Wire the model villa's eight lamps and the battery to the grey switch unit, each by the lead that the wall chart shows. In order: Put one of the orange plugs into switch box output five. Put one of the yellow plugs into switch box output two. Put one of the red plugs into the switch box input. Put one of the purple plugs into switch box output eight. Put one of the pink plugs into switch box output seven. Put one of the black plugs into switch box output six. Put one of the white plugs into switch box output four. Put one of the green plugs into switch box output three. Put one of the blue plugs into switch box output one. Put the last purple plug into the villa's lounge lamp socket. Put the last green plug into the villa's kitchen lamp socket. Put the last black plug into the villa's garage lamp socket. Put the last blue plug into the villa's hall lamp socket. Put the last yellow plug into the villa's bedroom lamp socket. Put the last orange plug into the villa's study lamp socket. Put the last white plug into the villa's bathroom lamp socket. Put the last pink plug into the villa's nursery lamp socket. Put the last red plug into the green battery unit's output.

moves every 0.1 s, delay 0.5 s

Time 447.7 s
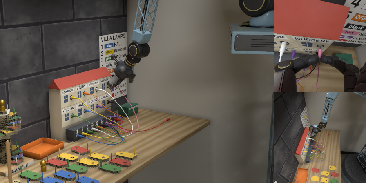C514 R468624810451576543552486584003t500485658i530626656m500511660r470626655e531462757

R492499506
R491499506
R491499506
R493500505
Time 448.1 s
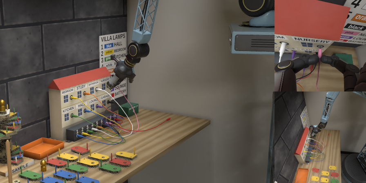C514 R467624811451576543552486584003t500485658i530626656m500511660r470626655e532462757

hold
hold
hold
R498499502t500512492m500480487
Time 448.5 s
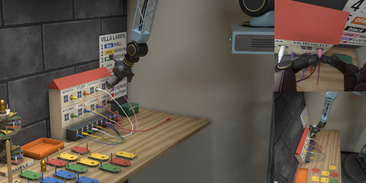C514 R465624812451576543552486584003t500484658i530626656m500511660r470626655e531463757

R501499500t500504498m500494497
Rt500499500m500500501
R502499499m500501500
R505494497t500499500
R510489494500501500500t500498500m500502500
R522481491500506500500t500496500m500505500
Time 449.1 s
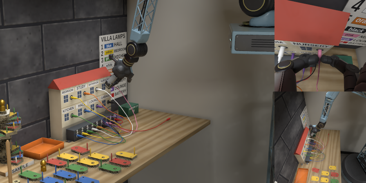C514 R465624812451576543552486584003t500484658i530626656m500511660r470626655e531463757

R533476489500512500500t500495500i500499501m500507500r500499501
R542480491499521500500
R545488495499527500500t500498500
R546495498500531500500r500499501
